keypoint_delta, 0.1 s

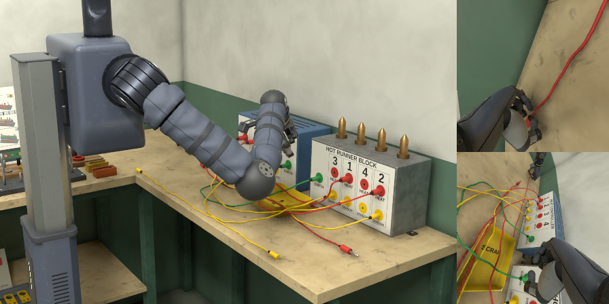R 176 527 1689, 45 89 6, -16 1 99, 8, tips 17 31 107, 18 63 108, 6 44 74, -10 40 66, -21 39 59. L -178 690 2364, -28 86 43, -84 -1 -54, 7, tips 18 -31 107, 18 -63 108, 6 -43 74, -10 -40 66, -22 -39 60. Base. Camera 1542, 0 29 96, 100 0 0

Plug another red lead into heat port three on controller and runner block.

R500500500500501505501500496t499500500i500501500m500500500r500500500l501500500 L500500500504500503496500498t500498500i500502500m500500500r500500500l500500500 B500500500
